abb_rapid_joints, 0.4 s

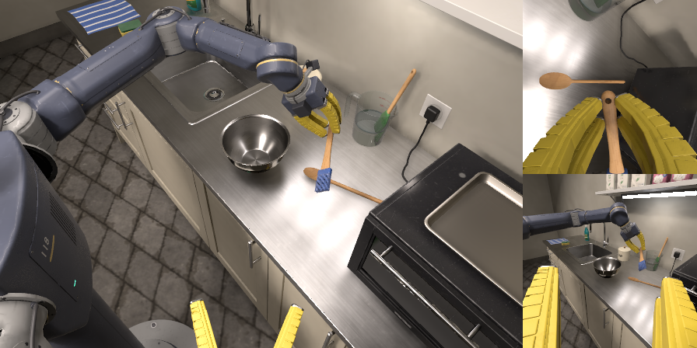R joints 26 36 28 138 -96 97 -31, 386 -247 375, 33 94 -7, 94 -33 -9, 110. L joints 92 40 -83 101 -136 84 97, 725 172 242, 57 -19 -80, 66 -48 58, 14. Camera 348 -449 943, 18 60 -78, 95 -30 -1
T_ROB_R: MoveAbsJ [26.0,35.5,27.9,137.9,-96.1,96.9,-31.5], vmax, fine, tool0;
T_ROB_R: g_MoveTo 110.1;
T_ROB_L: MoveAbsJ [92.4,40.3,-83.1,101.1,-136.0,84.2,96.5], vmax, fine, tool0;
T_ROB_L: g_MoveTo 13.8;

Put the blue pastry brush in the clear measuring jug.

T_ROB_R: g_MoveTo 110.2;
T_ROB_L: MoveAbsJ [92.1,43.2,-81.5,97.4,-136.5,72.5,82.3], vmax, fine, tool0;
T_ROB_L: g_MoveTo 7.7;
